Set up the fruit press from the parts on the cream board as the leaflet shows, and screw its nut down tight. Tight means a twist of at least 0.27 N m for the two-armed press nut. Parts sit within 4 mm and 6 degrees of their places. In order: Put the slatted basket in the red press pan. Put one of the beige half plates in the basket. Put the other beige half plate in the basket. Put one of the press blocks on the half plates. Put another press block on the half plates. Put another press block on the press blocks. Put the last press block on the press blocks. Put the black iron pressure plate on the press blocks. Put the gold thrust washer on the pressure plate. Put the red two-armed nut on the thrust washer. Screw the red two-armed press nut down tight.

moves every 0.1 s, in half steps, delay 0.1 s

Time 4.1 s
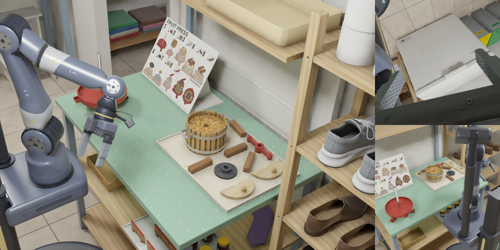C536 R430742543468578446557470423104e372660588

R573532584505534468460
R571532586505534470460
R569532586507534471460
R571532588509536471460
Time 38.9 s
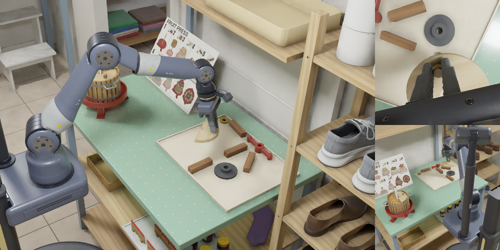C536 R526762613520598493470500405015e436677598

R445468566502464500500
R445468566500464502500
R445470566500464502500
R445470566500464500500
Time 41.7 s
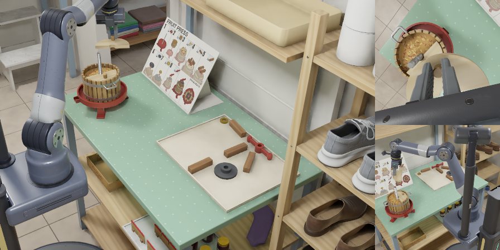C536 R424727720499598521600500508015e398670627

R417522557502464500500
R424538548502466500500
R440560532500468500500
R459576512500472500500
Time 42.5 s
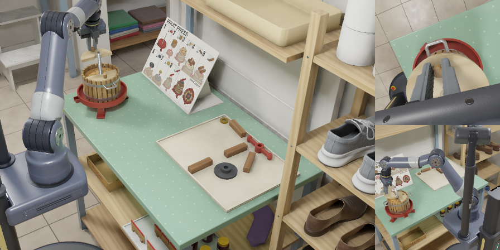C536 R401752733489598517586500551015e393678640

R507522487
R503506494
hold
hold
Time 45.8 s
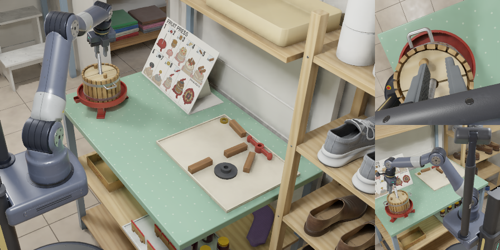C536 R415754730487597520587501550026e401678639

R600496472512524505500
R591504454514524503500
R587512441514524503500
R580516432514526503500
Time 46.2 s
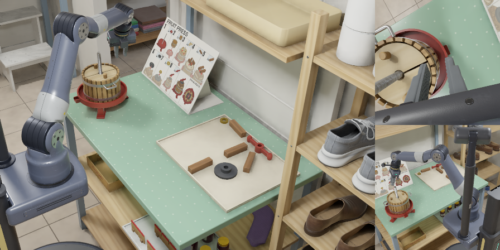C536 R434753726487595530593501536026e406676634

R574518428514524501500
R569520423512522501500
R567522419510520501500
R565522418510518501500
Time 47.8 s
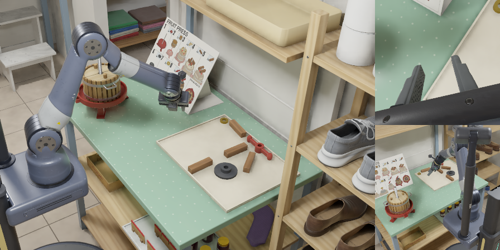C536 R494774657509581557599500485043e427672601

R571522419504510498500
R571520423504510498500
R571520423504508498500
R573520423504508498500
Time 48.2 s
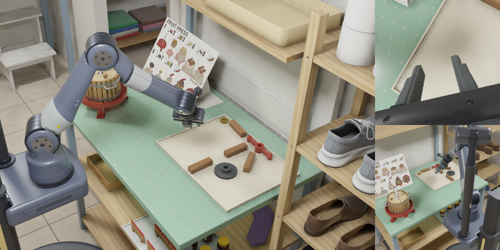C536 R510779640513579560597500478043e438678594

R574520426502508498500
R576518428502508498500
R576518430502506498500
R578518430502506498500
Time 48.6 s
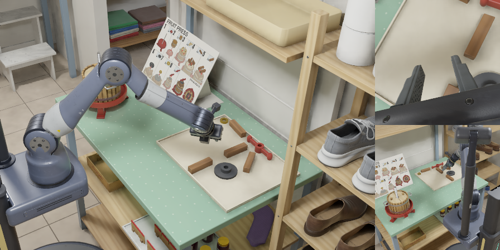C536 R527783624517577561596500472043e448687586

R580516432504506498500
R581516436502506498500
R581516440502504498500
R568512451
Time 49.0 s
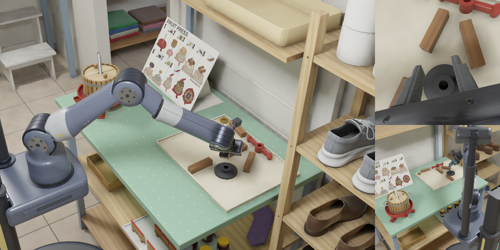C536 R545787609520576562595500468043e459701578

R552508461500502498500
R531502477
R511500491
hold
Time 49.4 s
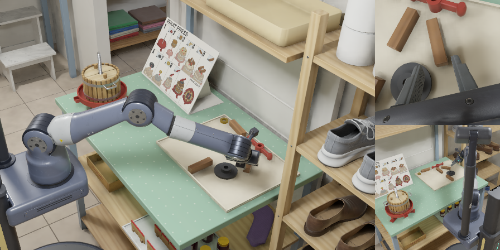C536 R557790600521576562595500468043e466715574

hold
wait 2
R498496502
hold
R498498502
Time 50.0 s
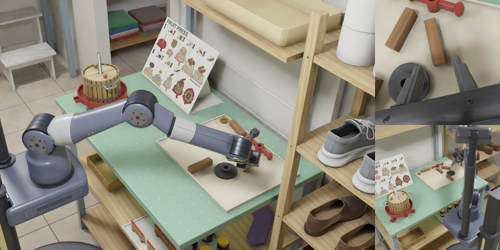C536 R557790600521575562595500467043e466715574

hold
hold
R500514516500502500500
R505532531
R508542537500502500500
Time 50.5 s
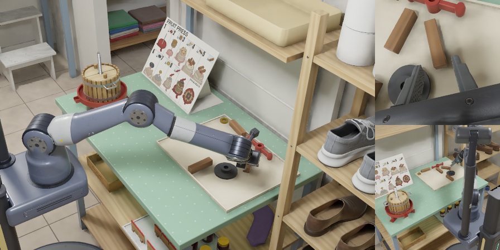C536 R558792603522576562594500467043e466715574

R510540535
R509532529
R506524521
R503512512
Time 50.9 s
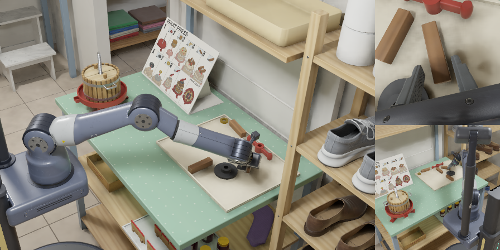C536 R560801610522576562594500466043e469723579

R500504504500502500460
R498498502500500498460
R498498502500500498460
R498498500500500500500
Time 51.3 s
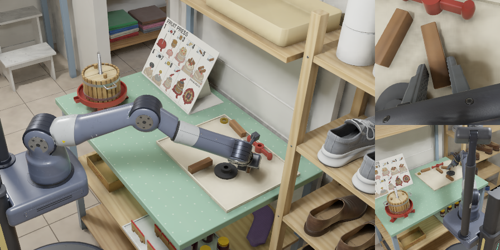C536 R560802611523575562594500466026e470723579

hold
hold
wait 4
R496478502
R491456505
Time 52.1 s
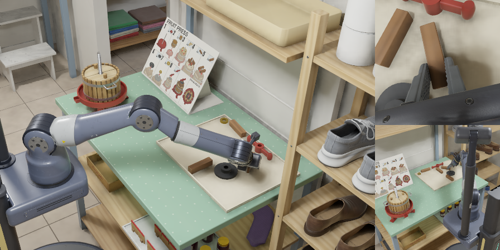C536 R560802611523575562594500466024e470723579

R474442517500496500500
R456438532500492500500
R437440547500488500500
R424448556500482500500
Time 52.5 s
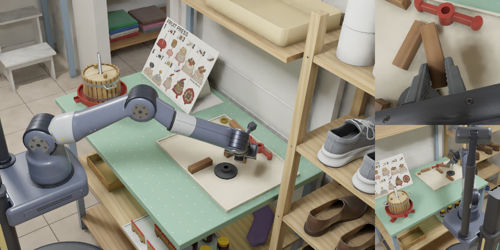C536 R555791614521575562595500468024e465712581

R417456561500478500500
R415460563500476502500
R415464563500476502500
R413468563500476500500
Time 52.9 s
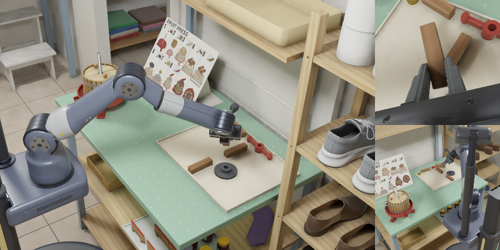C536 R536780629510576565599500485024e454694589

R413470565500476500500
R415472565500478500500
R415474565502478500500
R415474563502480502500
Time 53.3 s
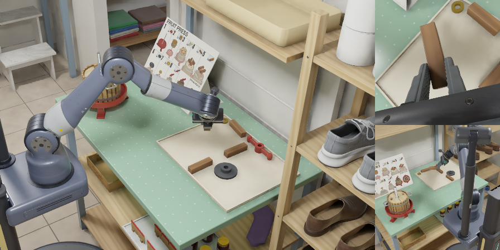C536 R519775642501576565600499500024e447686594

R413474563500480502500
R415474563500482500500
R415476563500482500500
R415476563500482500500
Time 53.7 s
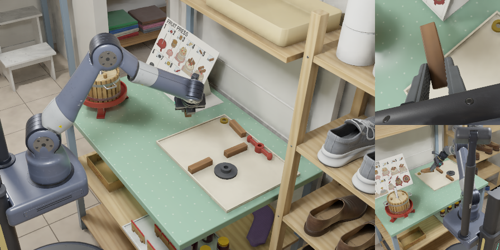C536 R498769658490576565599500516024e435677601

R415476565500482500500
R417478563502484502500
R417478565502484502500
R417478565500486500500
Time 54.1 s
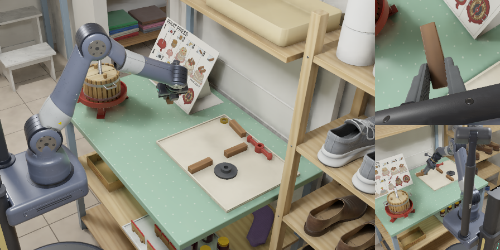C536 R482765670482576563596500527024e428673605

R415478565500486500500
R415480563502486500500
R415480563502486500500
R417482563500486500500
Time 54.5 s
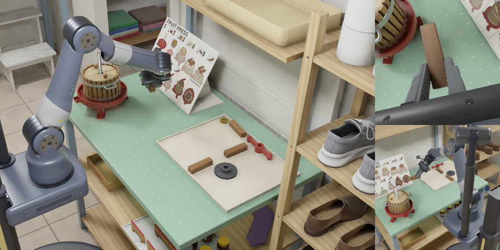C536 R463760685476576561593500537024e418670609

R415482565500488500500
R417484563502488502500
R415488563502488502500
R415490563502490500500
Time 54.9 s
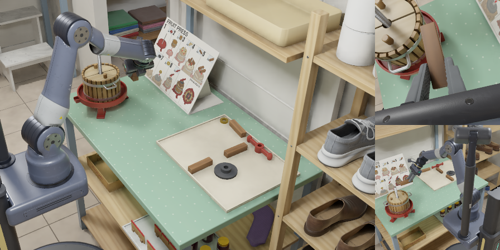C536 R444757699470576558589500546024e411668614

R415494561502492500500
R422500554500492500500
R437504544
R457504530
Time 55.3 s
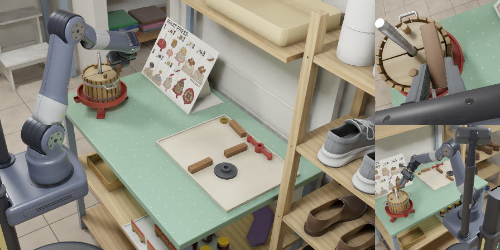C536 R426757713466576555585500552024e406669619

R476502514
hold
hold
hold
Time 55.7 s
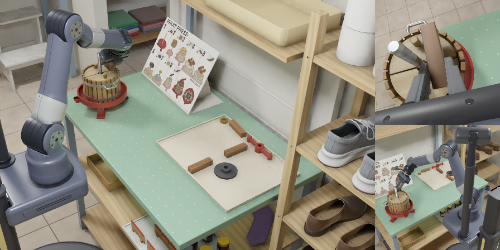C536 R420757717466576555585500553024e404669621

hold
hold
R500500496
R503500494
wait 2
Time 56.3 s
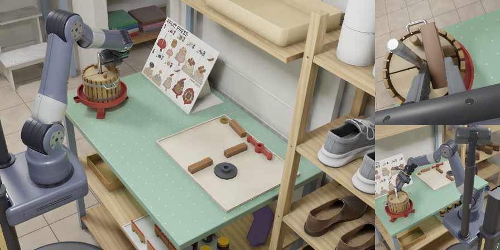C536 R420758717466576555585500553024e404669621

hold
R494506497502500502500
R488516499502500504500
R490520499500498504500
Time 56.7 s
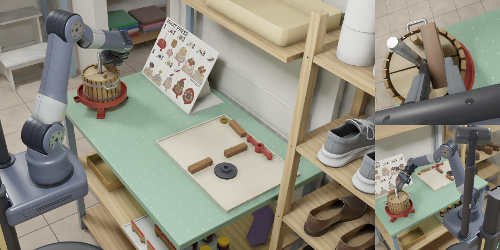C536 R420759717465575556585501553024e404669622

R494518497
R498516498502500502500
R498514498
R500508498
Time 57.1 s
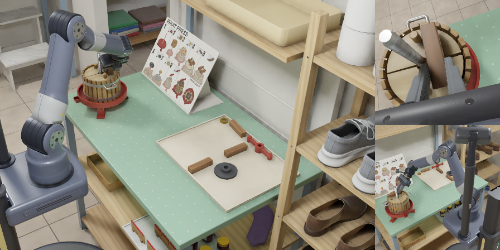C536 R418763717463574556584502553024e405670624

hold
hold
R500498498500500500510
R500498498500500500508
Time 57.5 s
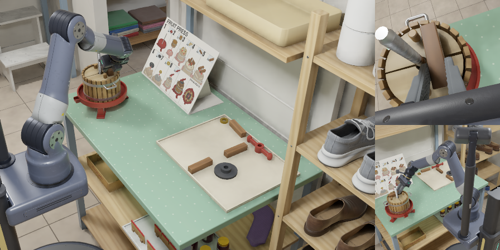C536 R418764717463574556585502553025e406671624

hold
hold
R505490490
R512476479
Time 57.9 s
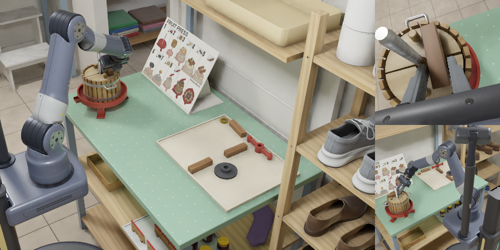C536 R418764717463574556585502553032e406671624

R524462468500502500500
R539456458500506500500
R559462452500516500500
R578476452500526500500
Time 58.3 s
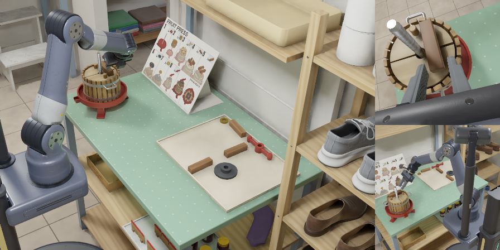C536 R425756710465574557586502550032e405668618

R587488455500532500500
R585498461500534500500
R582506465498536498500
R582510467498536498500
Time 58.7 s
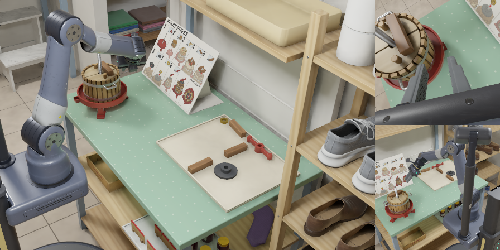C536 R444754701480574564596502528032e406666611

R584512469500536500500
R584516469500536500500
R584520469500536498540
R586522469500538498540
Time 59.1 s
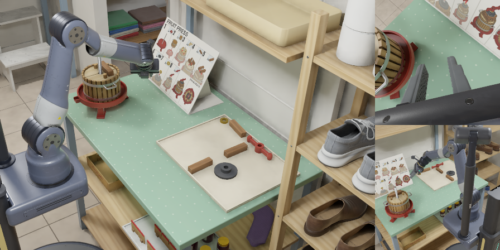C536 R462757694498575566600502501032e410666609

R586524469500536500540
R586526469500536500540
R586528469500536498540
R588528469500538498540
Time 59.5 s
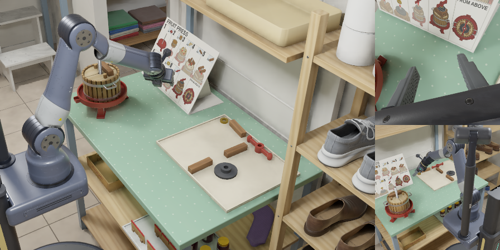C536 R482763688517575564596502473064e416669610

R586530469498536498540
R586532469498536498532
R586532469500536500500
R588534467500536500500
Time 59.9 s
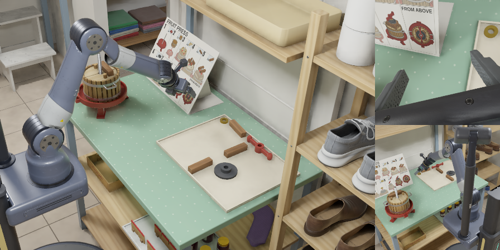C536 R501771681534575556585501448100e424673612

R588534467500536498500
R588536467500538498500
R588536467500536500500
R590536465500536500500
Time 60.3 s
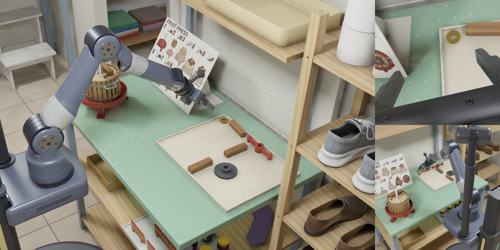C536 R523780674549576543565501424110e437683615

R590534465500534498500
R590532465500532498500
R578528470500524500500
R561520476500514500500
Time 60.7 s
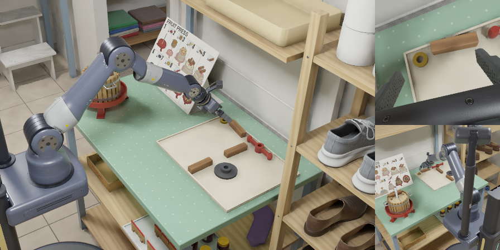C536 R541787668558575531547500412110e445691617

R536510484
R513502491
R500500498
hold
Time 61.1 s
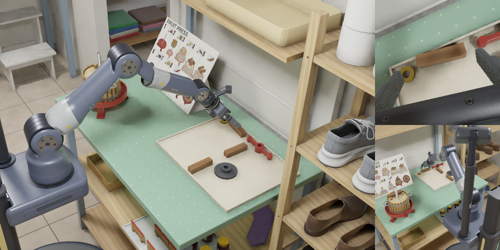C536 R548789665559576529544500410110e450697617

hold
hold
R498498500
R496498502
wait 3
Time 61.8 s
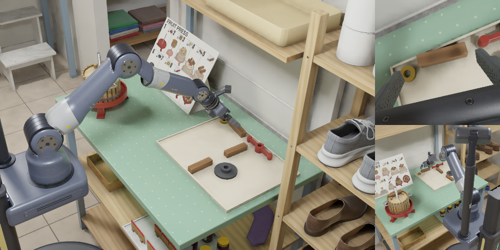C536 R547789665559575529544500410110e450697617

R510516499500502500500
R524534503
R531546507498502500500
R531542511
